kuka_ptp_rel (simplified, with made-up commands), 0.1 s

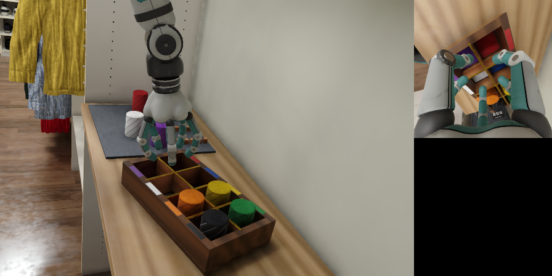R joints 4 35 120 -1 16 57, 547 -34 112, 17 -2 -99, 49 -87 10, 67, tips 0 -41 146, 40 -13 147, 25 34 146, -24 33 146, -39 -13 147. Torso joints 824. Base. Camera 358 -755 503, 32 85 -42, 95 -28 16

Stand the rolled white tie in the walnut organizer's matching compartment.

PTP_REL {A1 -3.16, A2 -0.20, A3 0.63, A4 0.39, A5 -0.38, A6 2.88}
GRIP(67.0)
